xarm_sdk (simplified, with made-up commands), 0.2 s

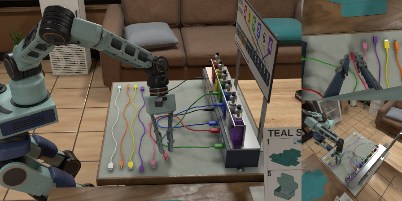R 374 -447 823, -12 -41 -91, -97 26 1, 20. Base. Camera -139 -1312 1623, 40 75 -52, 87 -49 -3
arm.set_servo_cartesian([373.6, -447.4, 822.5, 179.6, -25.2, -105.0])
arm.set_gripper_position(122)
base.move(0.0, 0.0, 0.0)

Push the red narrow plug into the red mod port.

arm.set_servo_cartesian([373.6, -445.9, 811.0, 179.8, -25.1, -104.2])
